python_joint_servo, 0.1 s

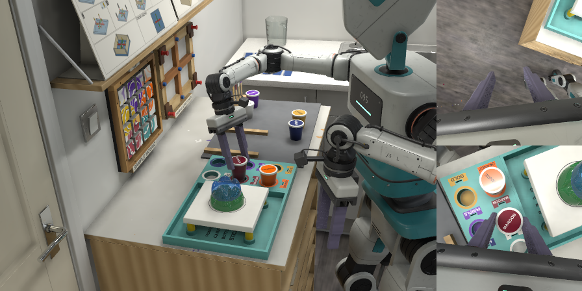R joints 90 39 -87 85 106 -89 -76, 485 -152 91, -16 25 -96, 84 54 0, 56. L joints 132 76 -113 118 103 -97 40, 383 359 176, 10 0 -100, 0 -100 0, 64. Torso joints 393. Base. Camera 758 1278 953, -13 -87 -48, -98 18 -6
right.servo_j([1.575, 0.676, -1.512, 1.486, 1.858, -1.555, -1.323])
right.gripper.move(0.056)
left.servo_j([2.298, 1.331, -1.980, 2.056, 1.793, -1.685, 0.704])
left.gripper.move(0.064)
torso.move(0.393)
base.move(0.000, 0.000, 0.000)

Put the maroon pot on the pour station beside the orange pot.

right.servo_j([1.569, 0.680, -1.513, 1.490, 1.855, -1.551, -1.323])
right.gripper.move(0.051)
